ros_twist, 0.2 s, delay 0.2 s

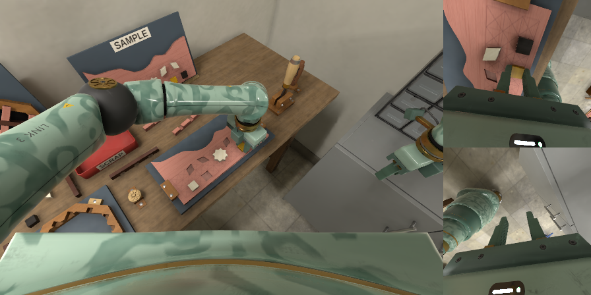R 301 -431 113, -1 0 -100, 30 -95 -1, 38. L 426 -68 37, 1 0 -100, -75 -66 0, 23. Base. Head 0 60. Camera 103 0 587, 50 0 -87, 0 -100 0

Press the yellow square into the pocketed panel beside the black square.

right_twist: {linear: {x: 0.000, y: 0.000, z: 0.000}, angular: {x: 0.00, y: 0.00, z: 0.00}}
right_gripper: {position: 0.039}
left_twist: {linear: {x: 0.002, y: 0.003, z: 0.016}, angular: {x: 0.00, y: 0.00, z: 0.00}}
left_gripper: {position: 0.038}
cmd_vel: {linear: {x: 0.000, y: 0.000}, angular: {z: 0.00}}
head: {pan: 0.00, tilt: 0.00}
